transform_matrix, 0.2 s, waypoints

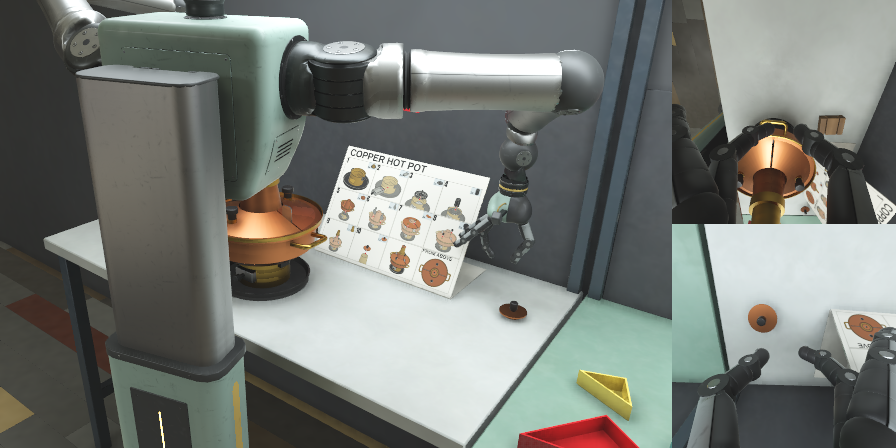R 440 -479 141, 0 2 -100, 13 99 2, 33, tips 0 -26 145, 23 100 132, 0 25 147, -23 103 129. L 461 327 325, 1 0 -100, 96 -29 1, 21, tips 0 20 145, 23 -102 129, 0 -19 146, -23 -103 129. Base. Camera -834 -577 748, 85 33 -40, 37 -93 1
right matrix: -0.991 0.135 0.002 0.440 0.135 0.991 0.020 -0.479 0.000 0.020 -1.000 0.141; gripper: 0.033; thumb: 0.000 -0.026 0.145; index: 0.023 0.100 0.132; middle: 0.000 0.025 0.147; ring: -0.023 0.103 0.129
left matrix: 0.291 0.957 0.009 0.461 0.957 -0.291 -0.003 0.327 0.000 0.009 -1.000 0.325; gripper: 0.021; thumb: 0.000 0.020 0.145; index: 0.023 -0.102 0.129; middle: 0.000 -0.019 0.146; ring: -0.023 -0.103 0.129
base: 0.000 0.000 0.000

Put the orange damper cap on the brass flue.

right matrix: -0.974 0.228 0.006 0.430 0.229 0.974 0.007 -0.512 -0.004 0.008 -1.000 0.108; thumb: 0.000 -0.027 0.145; index: 0.023 0.104 0.128; middle: 0.000 0.025 0.146
left matrix: 0.291 0.957 0.008 0.461 0.957 -0.291 -0.003 0.327 -0.001 0.009 -1.000 0.325; gripper: 0.022
